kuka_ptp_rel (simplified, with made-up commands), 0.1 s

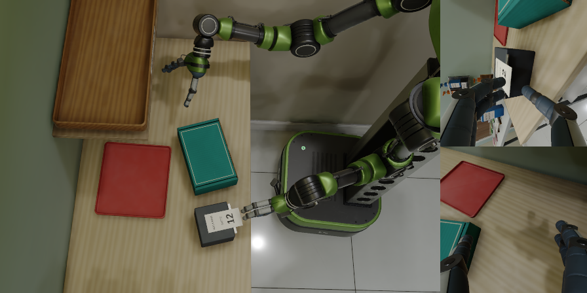R joints -7 36 71 53 -93 57, 747 -9 985, 53 36 -77, 57 -82 0, 126, tips 0 -75 146, 12 74 147, -12 74 147. L joints 30 -19 130 5 -87 -10, 460 400 931, 85 30 -43, -40 -14 -90, 26, tips 0 22 146, 12 -21 147, -12 -21 147. Torso joints 627. Base. Camera 606 783 2468, -2 -37 -93, -99 -10 6

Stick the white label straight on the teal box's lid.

R: PTP_REL {A1 0.00, A2 -0.03, A3 0.08, A4 0.01, A5 -0.02, A6 0.02}
L: PTP_REL {A1 -0.29, A2 0.87, A3 -0.72, A4 -0.24, A5 -0.11, A6 0.50}
L: GRIP(25.2)
